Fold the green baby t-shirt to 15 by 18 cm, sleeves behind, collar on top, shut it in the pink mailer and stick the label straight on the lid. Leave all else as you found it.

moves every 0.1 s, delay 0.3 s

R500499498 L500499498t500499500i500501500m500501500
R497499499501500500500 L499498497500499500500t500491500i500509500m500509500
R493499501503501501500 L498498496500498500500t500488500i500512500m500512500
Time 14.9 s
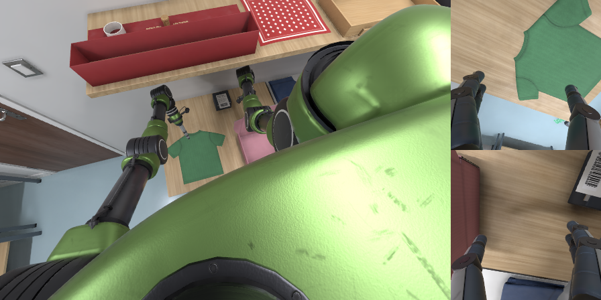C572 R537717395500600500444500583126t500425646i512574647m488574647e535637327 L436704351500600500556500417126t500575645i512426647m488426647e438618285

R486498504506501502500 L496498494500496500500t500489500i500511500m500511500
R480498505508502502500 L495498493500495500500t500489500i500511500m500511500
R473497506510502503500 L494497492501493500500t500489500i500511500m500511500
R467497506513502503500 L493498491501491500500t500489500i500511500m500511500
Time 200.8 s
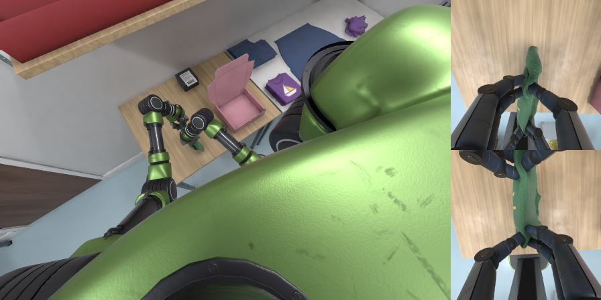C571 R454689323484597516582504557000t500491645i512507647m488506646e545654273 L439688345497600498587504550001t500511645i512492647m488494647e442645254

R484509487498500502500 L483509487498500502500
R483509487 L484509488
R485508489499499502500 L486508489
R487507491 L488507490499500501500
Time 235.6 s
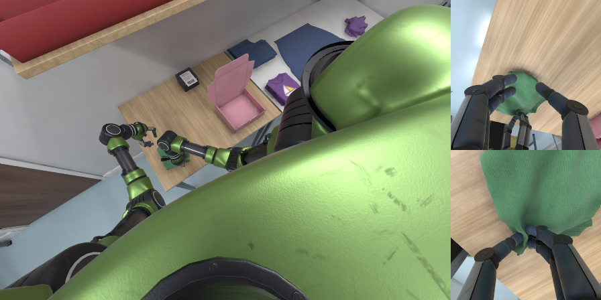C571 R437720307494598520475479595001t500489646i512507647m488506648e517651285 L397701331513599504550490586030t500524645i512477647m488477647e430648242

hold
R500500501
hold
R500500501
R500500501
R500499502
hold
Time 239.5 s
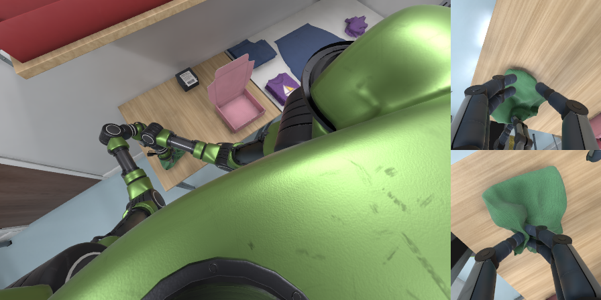C571 R425706310495598520476479595000t500490645i512506647m488506647e506647288 L397701330513599504550490586030t500524645i512477647m488477647e430648242

R489496501500501500500
R492497501
R496499501
hold
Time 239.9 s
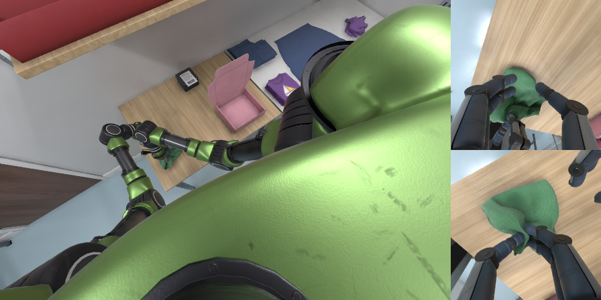C572 R417702312495598520478479595000t500490645i512506647m488506647e498642291 L396698332513599503550490586030t500524645i512477647m488477647e428646243

hold
hold
R503500500
R504502501
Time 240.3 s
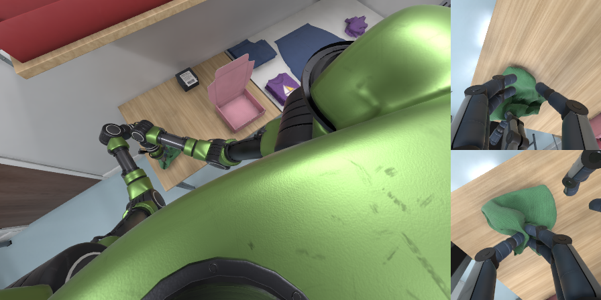C572 R414701313495598520478479595000t500490645i512507647m488506647e496640291 L396698332513599503550490586030t500524645i512477647m488477647e428646243

R507504502
R509506503
R512508504
R514510504
R515510503
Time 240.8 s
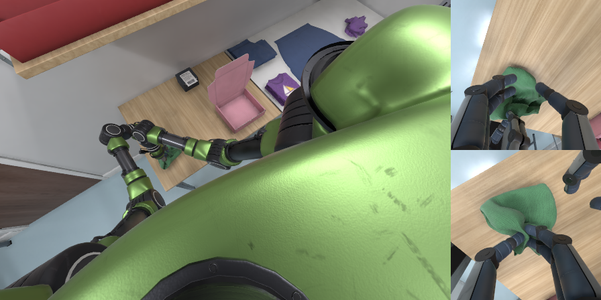C572 R415702313495598520479479595000t500490645i512507647m488506647e496641291 L396698332513599503550490586030t500524645i512477647m488477647e428646243

R515510501
R515510500499500500500
R514510499
R514510498498500500500
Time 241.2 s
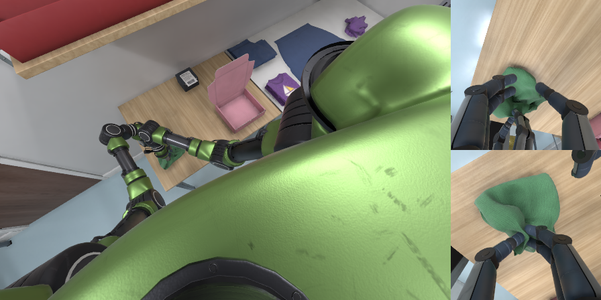C572 R419705315495598520479479595000t500490645i512507647m488506647e500642291 L396698332513599503550490586030t500524645i512477647m488477647e428646243

R515510497498500499500
R515510496498500499500
R515509496498500499500
R516509495498500500500
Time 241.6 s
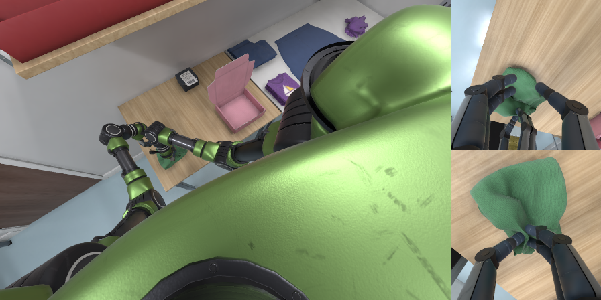C571 R426712313495598519478481596000t500490645i512507647m488506647e506647289 L397701330513599504550490586030t500524645i512477647m488477647e430648242

R516509494498500500500
R514508494498500500500
R512507494498500499500
R509505495
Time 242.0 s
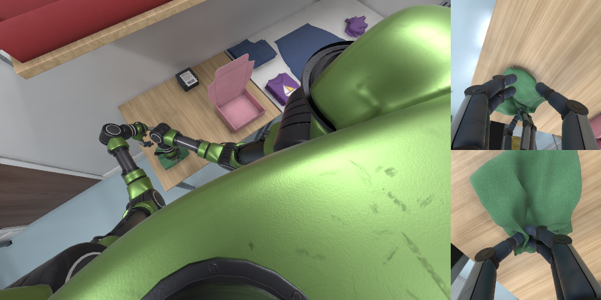C571 R431715312496599516478483596000t500490645i512507647m488506647e510648288 L397701330513599504550490586030t500524645i512477647m488477647e430648242

R508504495
R505502497499500500500
hold
hold
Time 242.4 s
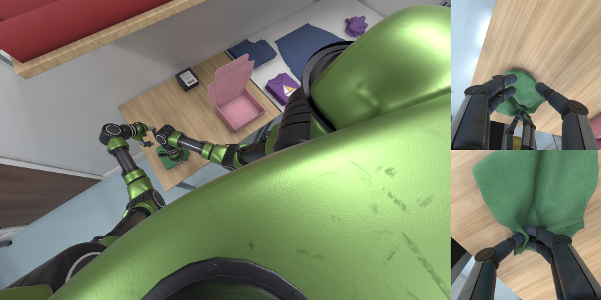C571 R435718310496599514478486596000t500490645i512506647m488506647e513650287 L397701330513599504550490586030t500524645i512477647m488477647e430648242

hold
R501500499t500525486
R502500498499500500500t500517491i500487493m500489493
R503500497498500499500t500500498i500503498m500505498
R505499497497501499500t500487500i500515500m500516500
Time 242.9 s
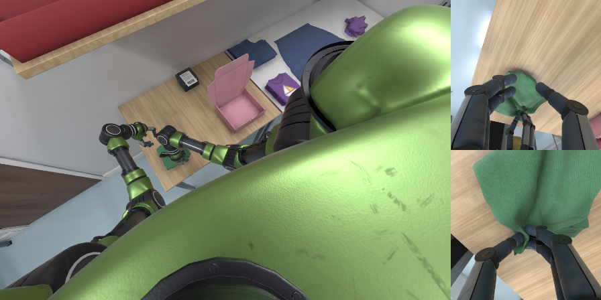C571 R436719309496599513478487597000t500490645i512507647m488506647e514650287 L397701331513599504550490586030t500524645i512477647m488477647e430648242

R505499496496501499500t500485501i500516500m500517501
R506499496496501499500t500486501i500515500m500514501
R506497495496502499500t500495500i500511499m500505500
R506495496497503499500i500507500
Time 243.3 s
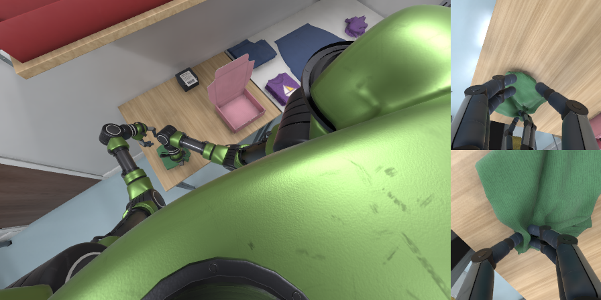C571 R437719308497599511478489597007t500487644i512511646m488512646e514650287 L397701331513599504550490586030t500524645i512477647m488477647e430648242

R505493496497503500500t500501500
R504493497497502500500i500498501
R503494497498502500500i500496500
R502495498i500495500
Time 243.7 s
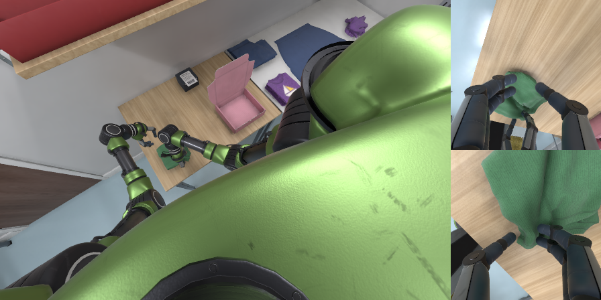C571 R439718307498600506480493598033t500475645i512527646m488524647e515650287 L397701330513599504550490586030t500524645i512477647m488477647e430648242

R502497499499501500500i500497500
R501498499
hold
hold
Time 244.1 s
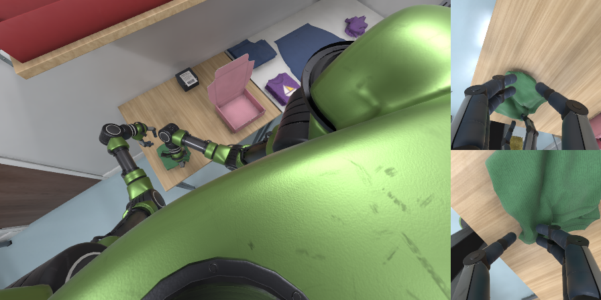C571 R440716306499600504483496598031t500476645i512524646m488524647e516651287 L397701330513599504550490586030t500524645i512477647m488477647e430648242

hold
R502497500501502500500
R503493500501504500500 L503499501500501500500
R504489500502506501500 L505499502500503500500
R505486500503508502500 L507499503499504501500
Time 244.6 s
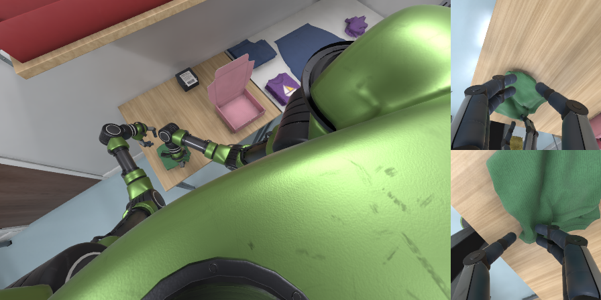C571 R440715306499600503483497598030t500476645i512523647m488524647e516651287 L397701330513599504550490586030t500524645i512477647m488477647e430648242

R506484500504511502500 L508499503499505502500
R506484500504513502500 L510499504499505502500
R505485502503515502500 L511499504499506502500
R505488503501516503500 L511499505499506502500
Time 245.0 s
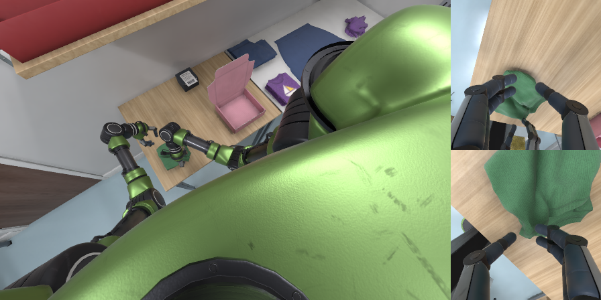C571 R441712306498600505489494599030t500476645i512523647m488524647e519651286 L398701331513599503552491585030t500524645i512477647m488477647e430648243

R505490505500516503500 L510499505499506502500
R505491505500515503500 L511499505500506502500
R505491506500515503500 L511500504500507502500
R505492506500516503500 L511500504499507502500
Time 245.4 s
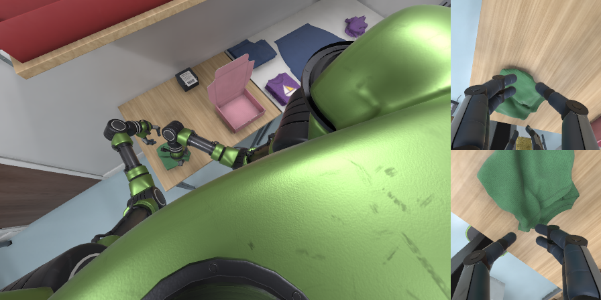C571 R442707307497599509510491599030t500476645i512523647m488524647e524653284 L402701333510599500559494581030t500524645i512477647m488477647e431648244

R506493505500516503500 L511499504499506501500
R506493506499516503500 L511499505499506501500
R506494506499515503500 L510499505499506502500
R506494507500515503500 L510499505499506502500
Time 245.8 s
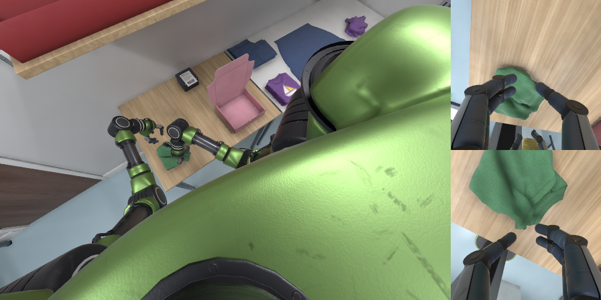C571 R444704309495599510529492595030t500476645i512523647m488524647e528653282 L406701335508600499565496576030t500524645i512477647m488477647e431647246

R506495507500515503500 L511499504499506502500
R507496507500515503500 L511499504499506502500
R506497507500514503500 L510499503500506502500
R505498506500512502500 L508499503500505501500
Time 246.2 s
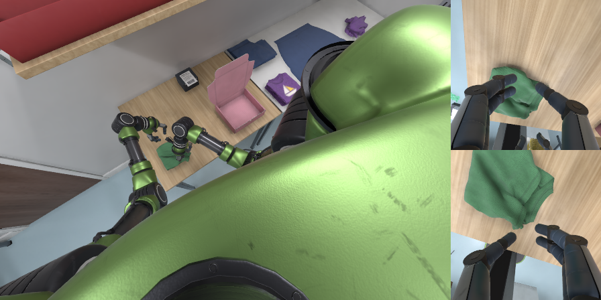C571 R446702312494599510547494588030t500476645i512523647m488524647e533654281 L409701337506600497571498571030t500524645i512477647m488477647e432646248

R504499505500509502500 L506500502500504501500
R503499503500507501500 L504500502
hold
L502499500500501500500
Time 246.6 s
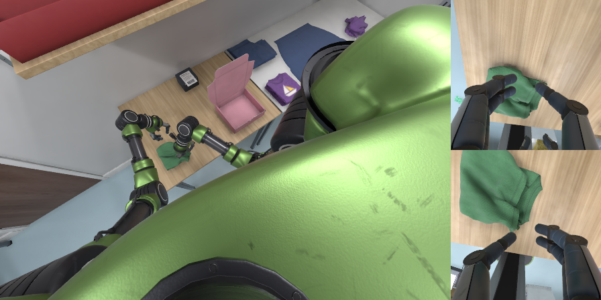C571 R447701314492599511561496579030t500476645i512523647m488524647e536654279 L412701338503600496575500566030t500524645i512477647m488477647e433646250

L501499499
hold
hold
hold
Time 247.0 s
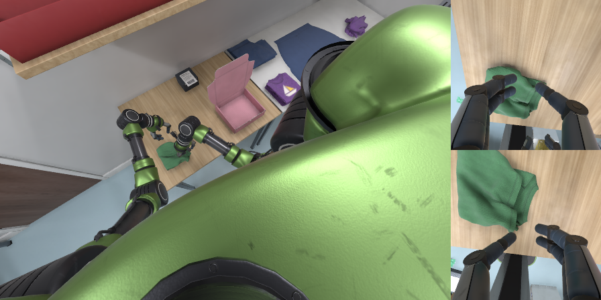C571 R448701315492599511565496576030t500476645i512523647m488524647e537654278 L413701339503600496576500564030t500524645i512477647m488477647e433646250

R499501501500501500500t500504500i500496500m500496500 L500499500
R498502503499502500500t500505500i500495500m500495500 L500498501
R496503506498503500500t500505500i500495500m500495500 L500498502499501500500
R495504508498504501500t500502499i500498499m500498499 L500498503499502500500
R493506510498505501500t500510497i500493498m500492498 L500498505498503500500
R492507511497507501500t500503499i500498499m500497499 L500499506498503500500
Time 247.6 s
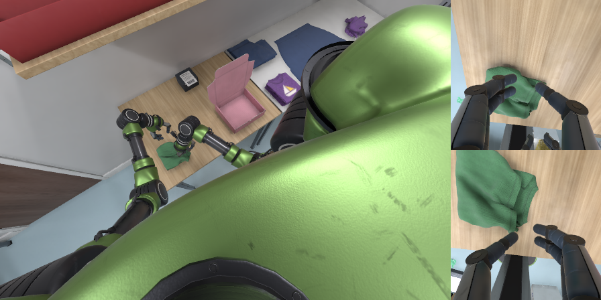C571 R447701316492599511566497575023t500480645i512520647m488520647e537654278 L413701339503600496577500564030t500524645i512477647m488477647e433646251

R492509511497507500500t500508497i500494498m500494498 L500498506498503500500
R493510510497507500500t500496502i500503501m500502501 L500498506499503499500
R493510509497507500500t500496502i500502501 L500497506499503499500
R494510508497507501500i500503502 L500497506499503499500
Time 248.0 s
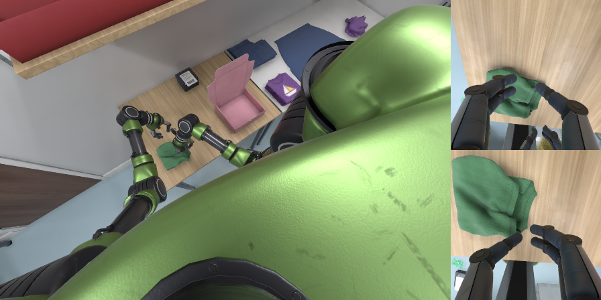C571 R445704320492599508571500571012t500486644i512515645m488515645e534654280 L412700341503600493579502561030t500524645i512477647m488477647e432644254

R494511507497507501500 L499497506498503500500
R495512506497507501500 L500498506498503500500
R496512504497507500500 L499497507498503500500
R497513503497506500500 L500498506498503500500
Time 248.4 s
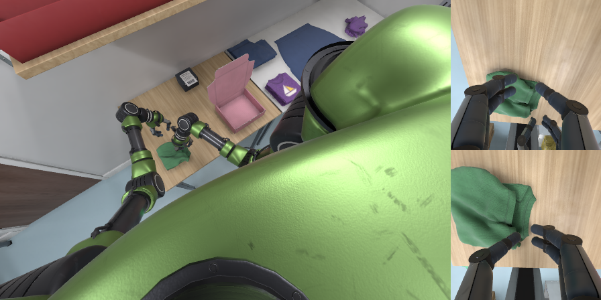C572 R442708323493600504576503564016t500483645i512517646m488516646e531654282 L412700343504600492581502558030t500524645i512477647m488477647e430642258

R497513502 L499497506499503500500
R498514501 L500498506499503499500
R498515500 L500497506499503499500
R498516500 L500498506498503500500
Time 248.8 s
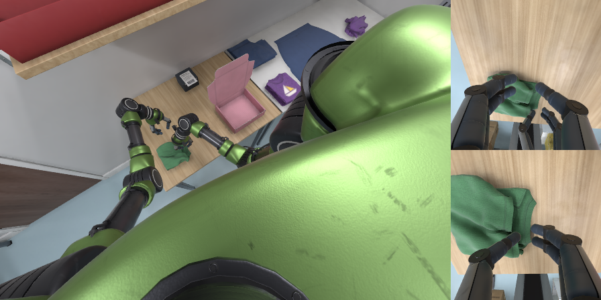C572 R440712324493600501581505558017t500483645i512517647m488516646e530653284 L412699346503599489583503555030t500524645i512477647m488477647e429639262

R498515500 L500498505
R499514499 L500498505499502500500
R499510498 L500498503
R500507498 L500498502499502499500
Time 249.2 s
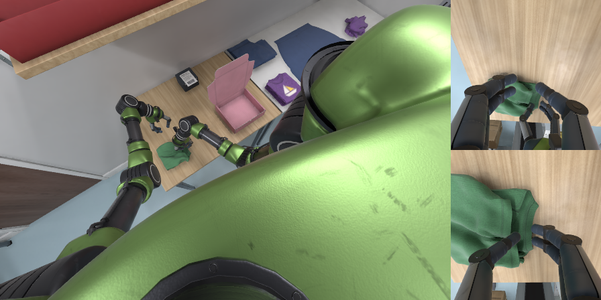C572 R439718325493600501582505557017t500483645i512517647m488516646e528653285 L412699348503599487585504552030t500524645i512477647m488477647e428636266

R500504499
hold
hold
hold
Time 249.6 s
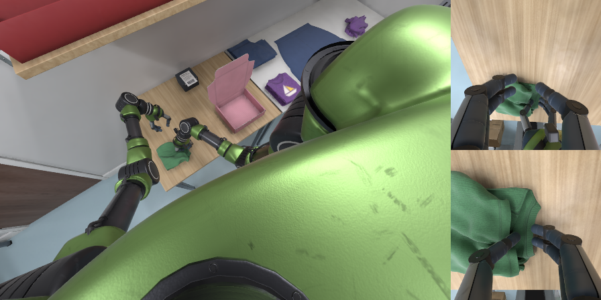C572 R439722325493600501582505557017t500483645i512517647m488516646e528653285 L411698349504599485587504550030t500524645i512477647m488477647e427634268

R500500499502501498500t500505500i500495500m500496500
R500500499504501496500
R499500498504500495500t500505500i500495500
R499500498504500495500t500505500i500495500m500496500
Rt500505500i500495500m500496500
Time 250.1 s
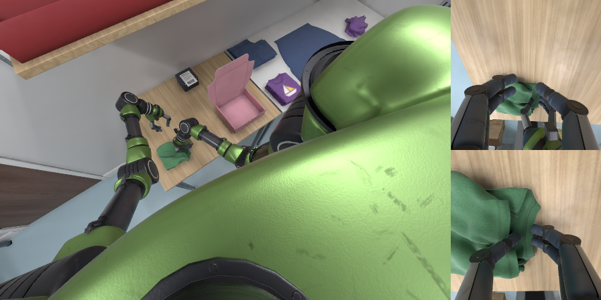C572 R439722325493600501582505557015t500484645i512516647m488516646e527653285 L411698349504599485587504550030t500524645i512477647m488477647e426633269

R500500498501500498500t500505500i500494500m500496500
R499501498t500505500i500494499m500496500
Rt500505500i500494499m500496500
R499500498t500505500i500495500m500496500
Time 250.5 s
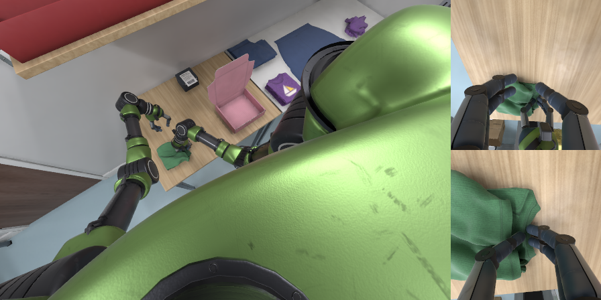C572 R439722325499600506582497557003t500490645i512510647m488511646e526653285 L411698349504599485587504550030t500524645i512477647m488477647e427633269

R499500498t500501500i500494500m500495500
Rt500500499m500494500
Rt500500499m500493499
R500501499t500506498i500494497m500495498
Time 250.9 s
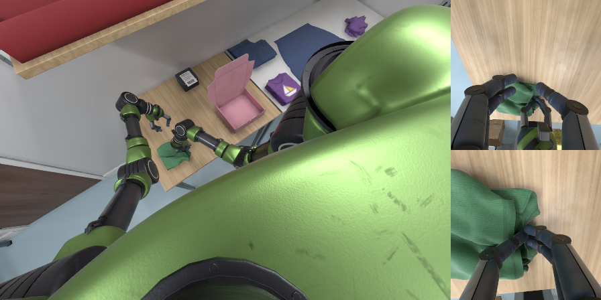C571 R438722324500600506582497557000t500495646i512506648m488508647e525653286 L411698349504599485587504550030t500524645i512477647m488477647e426633269

Rt500516492i500487493m500489494
Rt500525486i500481489m500483490
Rt500526484i500479488m500480489
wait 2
R502499500500500501500
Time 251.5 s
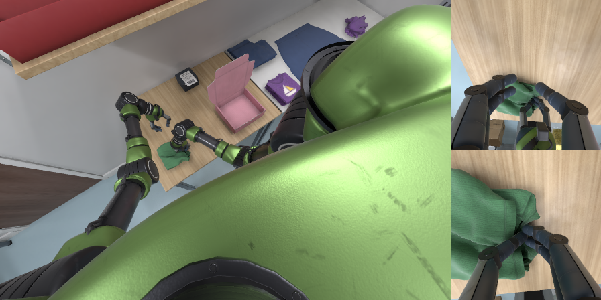C572 R438722324500600506582497557000t500494646i512503647m488505647e525653286 L411698349504599485587504550030t500524645i512477647m488477647e426633269

R503497501499500502500
R505495502498500504500
R507493504496500505500
R511493506495500507500
R514494508495500508500
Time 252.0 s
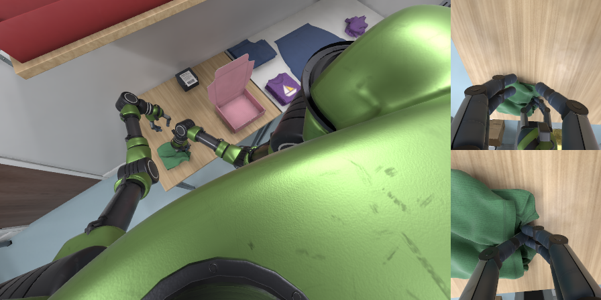C572 R438722324498600505582498557000t500495645i512502647m488505647e526653285 L411698349504599485587504550030t500524645i512477647m488477647e427633269

R518496509495500508500
R520498511495500507500
R521499511495500506500
R519500511496500506500
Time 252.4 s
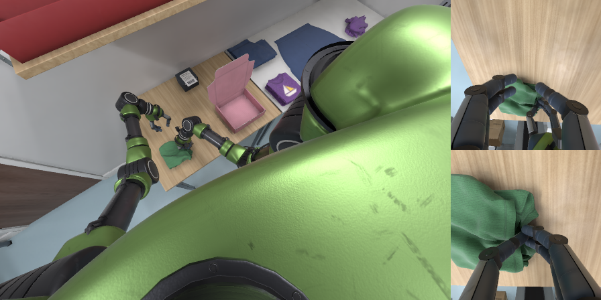C572 R441720326491600500582507557000t500495645i512502647m488505647e529653284 L411698349504599485587504550030t500524645i512477647m488477647e427633269

R516500509497500504500
R513500507498500503500
R509500504
hold
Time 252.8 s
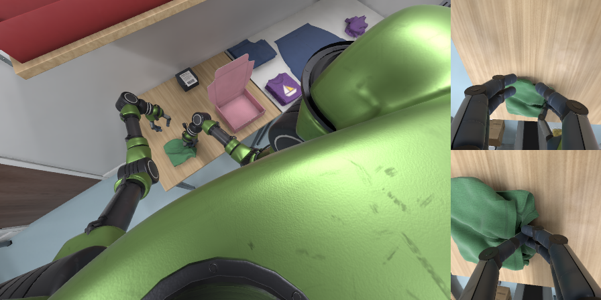C572 R449719330482598494581519556000t500495645i512502647m488505647e533654283 L411698349504599485587504550030t500524645i512477647m488477647e426633269

hold
hold
R500499499t500522487
hold
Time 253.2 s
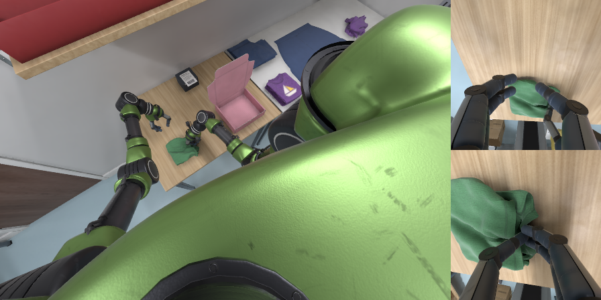C572 R451719332480598492580521556000t500497644i512500646m488505647e534654283 L411698349504599485587504550030t500524645i512477647m488477647e426633269

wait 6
R503500501
R506500502501500499500
R509500504
R512500506502500498500
R516500509502500497500
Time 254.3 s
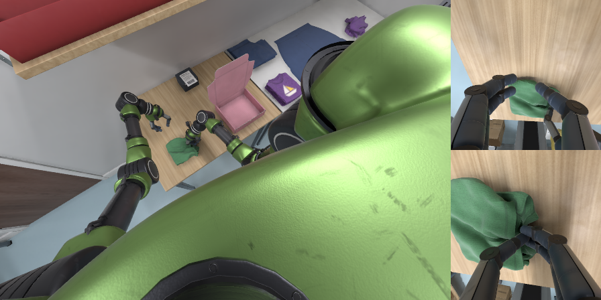C572 R451719332480598492580521556000t500498644i512500646m488505647e534654283 L411698349504599485587504550030t500524645i512477647m488477647e427633269

R519500510503500496500
R520500512503500496500
R521500511503500496500
R519500510503500496500
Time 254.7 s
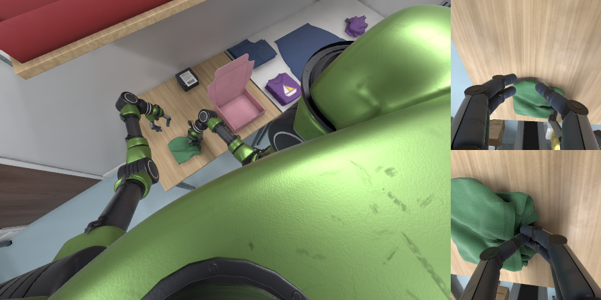C572 R455720334482598494581519556000t500498644i512500646m488505647e535654282 L411698349504599485587504550030t500524645i512477647m488477647e427633269

R516500508502500496500
R512500506502500497500
R509500505
R505500502501500499500
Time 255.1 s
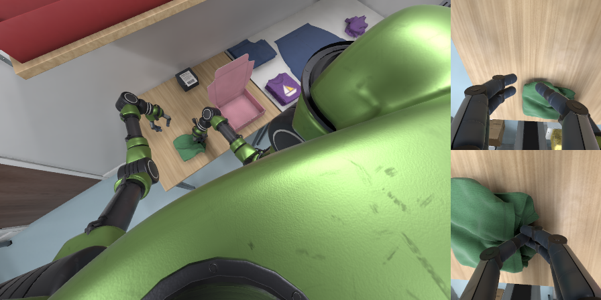C572 R463720339487599497582512557000t500498644i512500646m488505647e536654282 L411698349504599485587504550030t500524645i512477647m488477647e426633269

hold
R501499499
hold
hold
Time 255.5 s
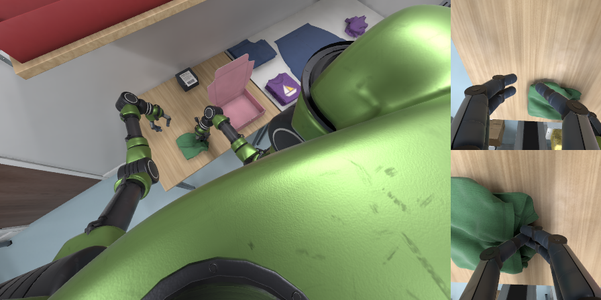C572 R466720341489599499582509557000t500498644i512500646m488505647e536654282 L411698349504599485587504550030t500524645i512477647m488477647e426633269

hold
hold
hold
R499499499
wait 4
R501499499501500498500t500521487
